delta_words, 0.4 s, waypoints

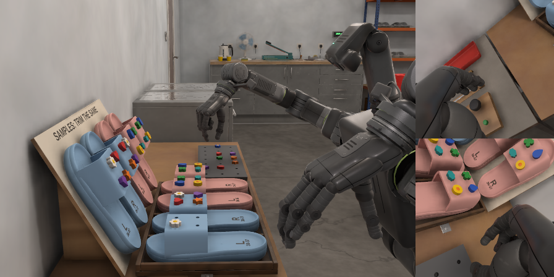R 14 305 1268, 0 100 0, -78 0 -62, 15, tips 15 25 125, 15 68 125, 6 44 74, -10 40 66, -22 39 59. L 162 247 493, 0 100 0, 100 0 2, 96, tips 15 12 123, 21 -106 124, 4 -106 125, -13 -107 122, -28 -104 102. Base. Camera 432, 0 24 97, 100 0 0

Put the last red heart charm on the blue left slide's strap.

R right 17 down 37 away 146 ccw 2 open 1t500500500i500500501m500500500r500500499l500500500 L right 0 B500500500
